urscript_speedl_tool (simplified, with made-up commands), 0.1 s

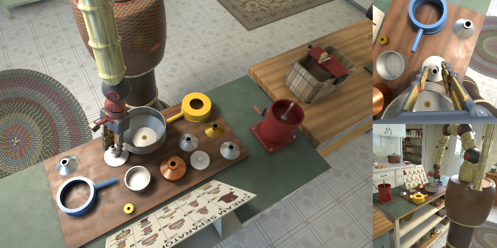R -244 830 407, -20 95 -24, -78 -1 63, 38. Base. Camera 907, 2 85 53, 100 -3 0

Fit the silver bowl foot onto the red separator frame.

speedl(in_tool([-0.003, 0.007, 0.001, 0.04, 0.03, 0.02]), a=5)
rq_move(255)
set_base([0.000, 0.000, 0.00])
